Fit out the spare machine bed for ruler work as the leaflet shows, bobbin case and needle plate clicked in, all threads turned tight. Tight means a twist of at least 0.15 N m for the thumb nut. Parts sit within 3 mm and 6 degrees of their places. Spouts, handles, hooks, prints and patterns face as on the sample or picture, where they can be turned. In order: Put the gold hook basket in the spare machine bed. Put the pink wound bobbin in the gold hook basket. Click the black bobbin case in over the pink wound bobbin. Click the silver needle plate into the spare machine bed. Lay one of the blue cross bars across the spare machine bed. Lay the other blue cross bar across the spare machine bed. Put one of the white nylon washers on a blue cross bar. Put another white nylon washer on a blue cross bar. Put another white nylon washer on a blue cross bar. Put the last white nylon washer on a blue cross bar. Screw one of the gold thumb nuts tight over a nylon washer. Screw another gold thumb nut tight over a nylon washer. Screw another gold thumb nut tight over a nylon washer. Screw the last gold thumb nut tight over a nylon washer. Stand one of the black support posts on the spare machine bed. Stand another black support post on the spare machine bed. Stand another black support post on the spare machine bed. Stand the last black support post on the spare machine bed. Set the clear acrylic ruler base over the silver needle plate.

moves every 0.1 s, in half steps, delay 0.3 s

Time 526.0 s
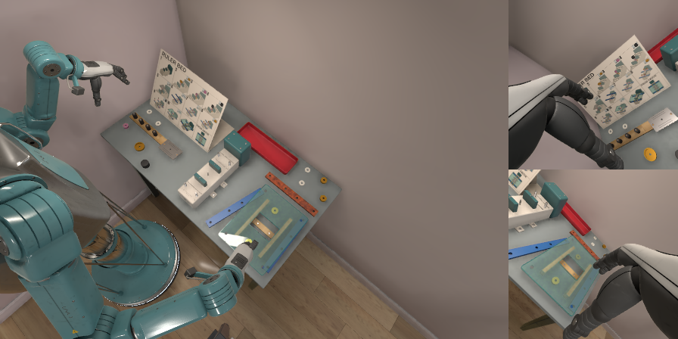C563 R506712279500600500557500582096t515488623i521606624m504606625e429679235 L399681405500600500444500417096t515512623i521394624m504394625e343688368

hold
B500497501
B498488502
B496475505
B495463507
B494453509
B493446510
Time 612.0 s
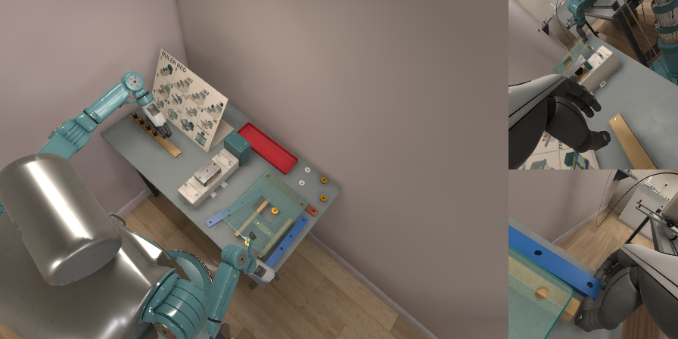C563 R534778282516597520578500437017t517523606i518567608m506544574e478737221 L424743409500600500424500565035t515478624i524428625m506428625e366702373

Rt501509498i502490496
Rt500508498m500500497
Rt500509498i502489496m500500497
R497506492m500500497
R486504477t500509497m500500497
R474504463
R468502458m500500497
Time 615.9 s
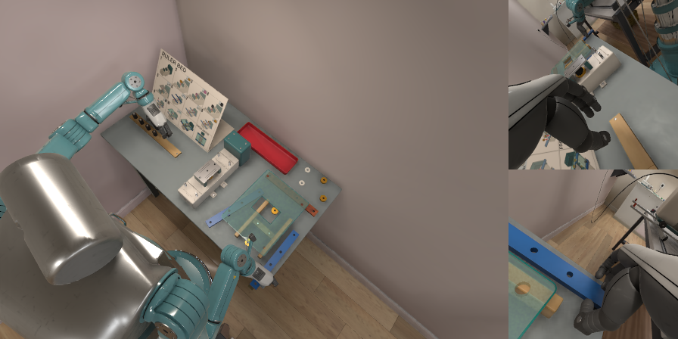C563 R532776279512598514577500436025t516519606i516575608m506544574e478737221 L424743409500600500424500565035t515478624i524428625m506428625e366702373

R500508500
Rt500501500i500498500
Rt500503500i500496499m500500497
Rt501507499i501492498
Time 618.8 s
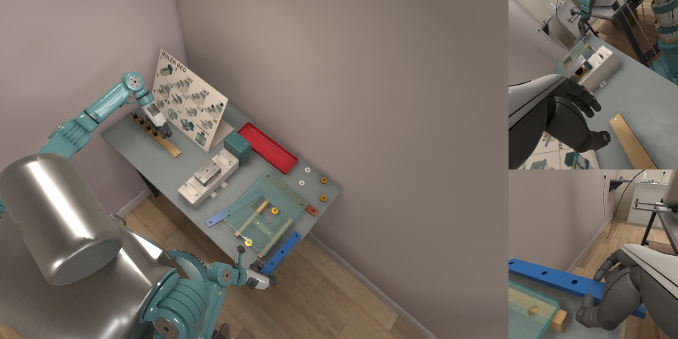C563 R533770281540579547577500436015t517526607i517568607m506545562e470729206 L424743409500600500424500565035t515478624i524428625m506428625e366702373

Rt503523489i505478488
hold
hold
R500484508
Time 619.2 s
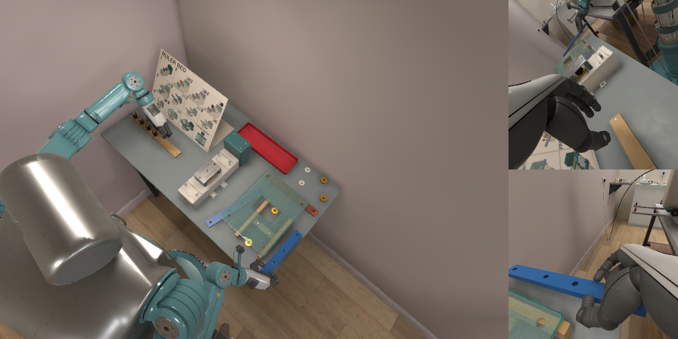C563 R534763281541577549577500436015t517526607i517568607m506545562e470728205 L424743409500600500424500565035t515478624i524428625m506428625e366702373

R502466518
R504456538501500499500
R503456556501498499500e520534558
R504458568501488499500e534530555
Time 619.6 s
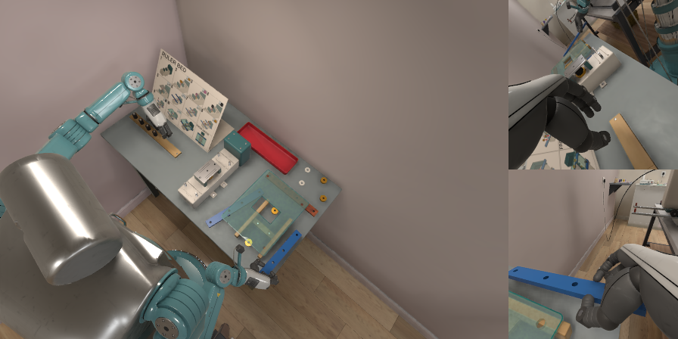C563 R534761282541577549577500436015t517526607i517567608m506545562e471730207 L424743409500600500424500565035t515478624i524428625m506428625e366702373

R504462571503476497500e542520540
R502466569503470497500e543512530
R501470571503468497500e544508529
R500472572503466497500e546506530
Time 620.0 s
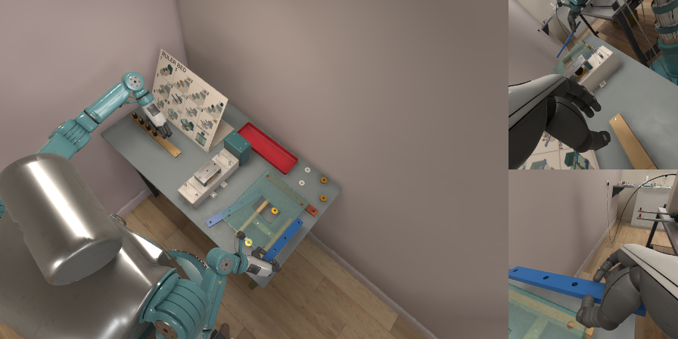C563 R534752294539577551580499440015t517526607i517567608m506545562e477736218 L424743409500600500424500565035t515478624i524428625m506428625e366702373

R498474574503466497500e546506533
R497474572503466497500e544504534
R495474571503468497500e543500536
R491476573504468498500e543498539
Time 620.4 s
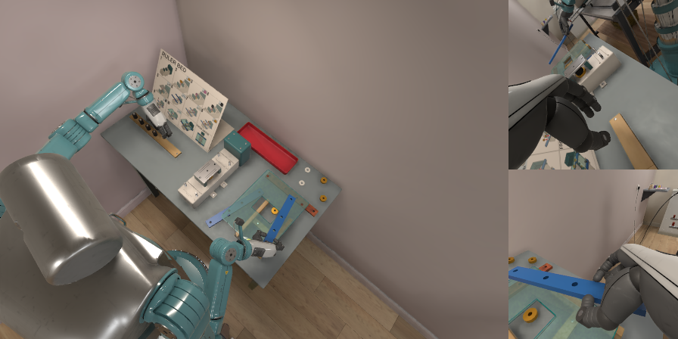C563 R534747308529575559591499458015t517526607i517567608m506545562e484737223 L424743409500600500424500565035t515478624i524428625m506428625e365702373

R490476574504468498500
R490478574504466498500
R489480573504466498500
R484480572504468498500
